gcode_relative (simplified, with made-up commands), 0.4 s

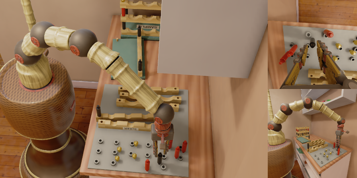R 725 -267 127, 1 0 -100, -98 -22 -1, 28. Base. Camera 780 -1079 1484, -14 64 -76, 98 21 -1

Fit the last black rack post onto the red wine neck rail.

G91 G1 X0.7 Y-0.8 Z-12.9
